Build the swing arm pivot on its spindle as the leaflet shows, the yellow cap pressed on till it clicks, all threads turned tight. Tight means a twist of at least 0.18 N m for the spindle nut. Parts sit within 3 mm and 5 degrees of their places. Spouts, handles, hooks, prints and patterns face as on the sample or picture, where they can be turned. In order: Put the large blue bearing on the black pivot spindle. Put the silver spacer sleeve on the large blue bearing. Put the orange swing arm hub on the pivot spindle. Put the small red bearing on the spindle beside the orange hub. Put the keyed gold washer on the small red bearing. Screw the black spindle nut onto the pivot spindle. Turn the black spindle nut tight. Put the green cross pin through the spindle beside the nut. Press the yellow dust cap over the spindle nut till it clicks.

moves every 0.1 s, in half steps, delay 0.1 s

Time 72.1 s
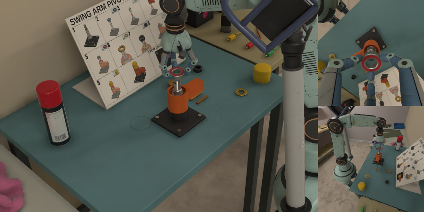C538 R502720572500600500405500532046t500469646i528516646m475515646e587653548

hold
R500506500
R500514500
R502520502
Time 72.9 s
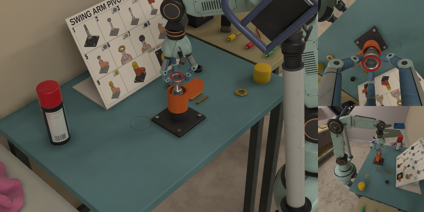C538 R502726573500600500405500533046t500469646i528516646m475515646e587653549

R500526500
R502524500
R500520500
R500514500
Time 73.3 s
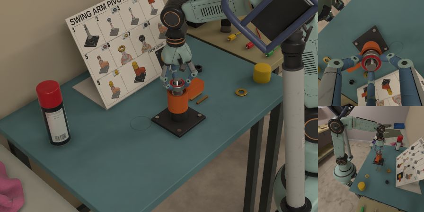C538 R502732573500600500405500533046t500469646i528516646m475515646e586653549

R500510500
hold
hold
Rt500515494i481488492m517489492
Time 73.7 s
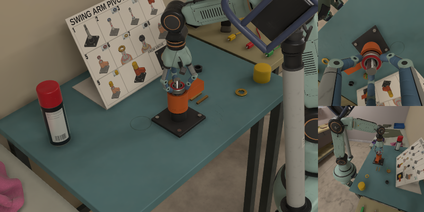C538 R502734573500600500405500533046t500469646i528516646m475515646e585653549

R500498500t500505498i493496498m506496498
R500498498t500499500i501501500m499500500
R498494498t500497500i503502500m498502500
R500488498t500496500i504502500m497502500
R500482498t500502500i498499500m501499500
R500482500t500507499i492496499m506496499
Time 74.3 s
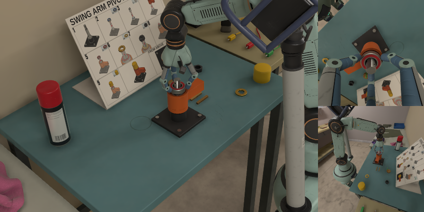C538 R502733572500600500405500533053t500465647i531518647m472517646e586653549

R500486500t500510498i488493497m511493497
R500492500t500505500i496498500m503498500
R500496500t500503501i498499501m501499501
Rt500500501i499500501m500500501
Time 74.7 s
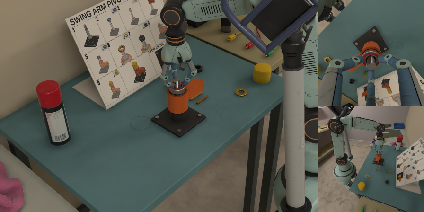C538 R502730572500600500405500533035t500474645i522513645m479512645e586653549

R500502500t500504499i493496498m507496498
R500508500t500501500i499499500m501499500
R500512500t500505499i496497499m504498499
R498514500t500499501i502501502m496502502
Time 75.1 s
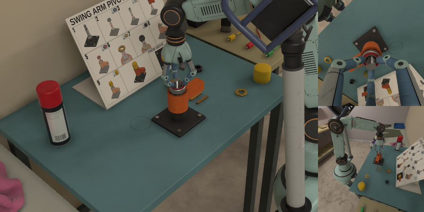C538 R502730572500600500405500533029t500476646i520511645m482511645e586653549

R500516500t500496501i504503501m495503501
R500516500i505503501m494503501
R500520500500500498500t500495501i506503501m494503502
R500522500t500496500m494503502
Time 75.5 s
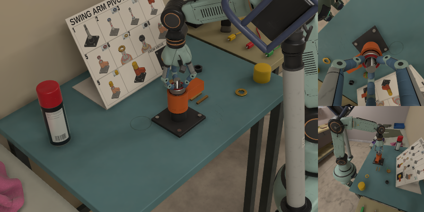C538 R502733572499600500405499533031t500475646i520512645m480512645e586653549

R500524500t500496501i507503502m493504503
R500522500t500496501m492504503
R500522500i507503503
R500522500m492505503
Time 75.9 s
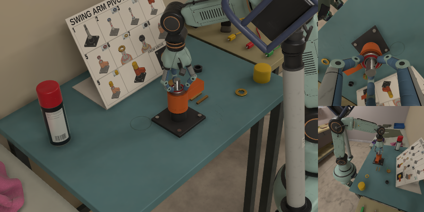C538 R502735572500600500405500533036t500471647i522513645m479512645e585653549

R500518500i509505504m490506504
R500504500t500501500i510505504m489507504
R500488500i511506504
R500472500i506503502m490506503
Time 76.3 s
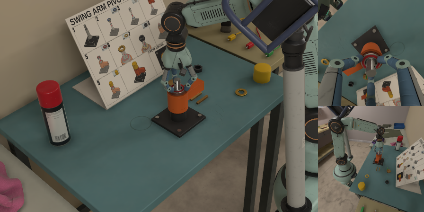C538 R502735572500600500405499533041t500470647i525514647m476514646e585653549

R500462500i498499499m501500499
R500474500i495497498m505497498
Rm506497498
R500500500m504498499
